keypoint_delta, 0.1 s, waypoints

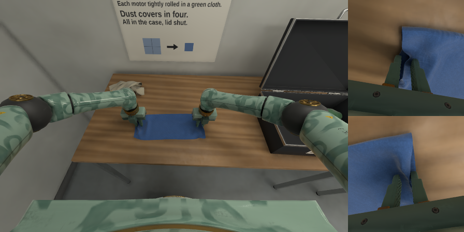R 142 612 381, -4 100 0, 100 4 0, 19. L -193 612 384, 3 100 -1, 100 -3 0, 19. Base. Head 0 54. Camera 626, 0 81 58, 100 0 0

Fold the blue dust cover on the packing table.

R496498500505502501514500500 L502499500499502501490500501 B500500500
